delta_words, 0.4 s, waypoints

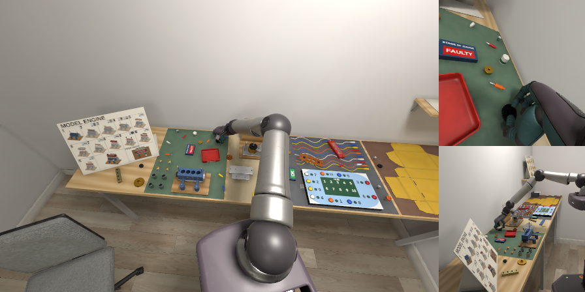R -4 859 737, -2 100 1, -65 -2 76, 6, tips 17 32 106, 18 61 108, 7 45 63, -10 42 56, -22 42 51. Base. Camera 879, 0 78 63, 100 0 0

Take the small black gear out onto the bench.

R down 16 tipaway 0 open 1t499499500i500501500m500500500r500499501l501500500 B500500500
